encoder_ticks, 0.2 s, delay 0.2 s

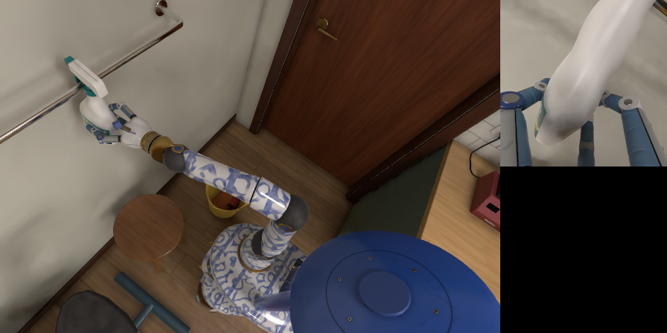R joints -13 -2 -2 98 106 -10 -12, 651 77 1119, 99 3 -15, 2 -100 -4, 37, tips 0 -57 146, 12 9 140, 0 8 146. Torso joints 258. Camera 154 325 1810, 12 -48 -87, -81 -56 20
1899,2024,2031,3165,3251,1931,1906,37,0,-57,146,12,9,140,0,8,146,258

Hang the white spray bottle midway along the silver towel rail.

1912,2038,2040,3210,2806,1930,2355,22,0,-24,141,6,-5,132,9,-20,131,258
